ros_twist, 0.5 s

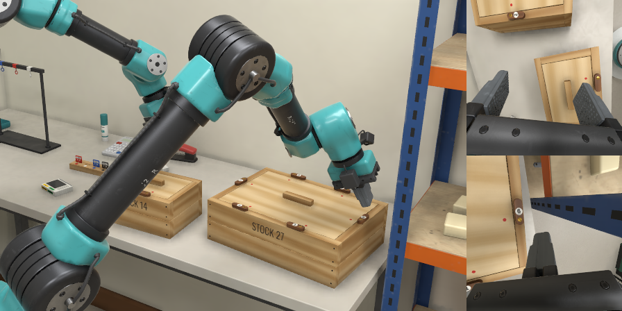R 631 -545 189, 24 -38 -89, 7 -91 41, 0. L 622 -40 241, 17 -39 -90, -90 30 -30, 94. Camera -624 -930 801, 80 46 -38, 51 -86 2

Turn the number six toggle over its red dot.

right_twist: {linear: {x: 0.030, y: -0.008, z: -0.021}, angular: {x: -0.10, y: 0.11, z: 0.16}}
right_gripper: {position: 0.000}
left_twist: {linear: {x: 0.000, y: 0.000, z: 0.000}, angular: {x: 0.00, y: 0.00, z: 0.00}}
left_gripper: {position: 0.094}
